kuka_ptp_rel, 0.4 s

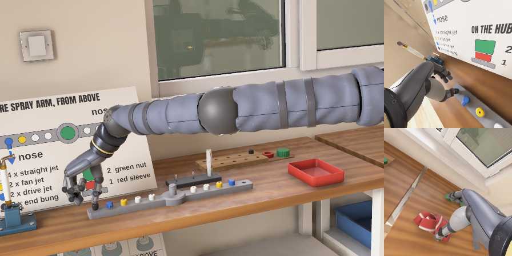R joints 87 40 -62 108 -118 98 -121, 557 -157 1052, 0 0 -100, 100 0 0, 96, tips 15 -12 123, 21 106 124, 4 106 125, -13 107 122, -28 104 102. L joints 75 78 -87 45 69 -52 51, 444 823 847, 1 0 -100, -31 -95 0, 22, tips 15 -28 124, 24 -65 125, 6 -65 125, -10 -41 66, -22 -39 60. Torso joints 618. Base. Camera -806 761 1314, 96 -16 -24, -18 -98 -6

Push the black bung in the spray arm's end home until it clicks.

R: PTP_REL {A1 0.04, A2 -0.14, A3 -0.05, A4 -0.11, A5 -0.03, A6 0.04, A7 0.01}
L: PTP_REL {A1 -0.37, A2 -1.05, A3 0.15, A4 -2.19, A5 0.91, A6 0.59, A7 -1.31}
L: GRIP(22.1)
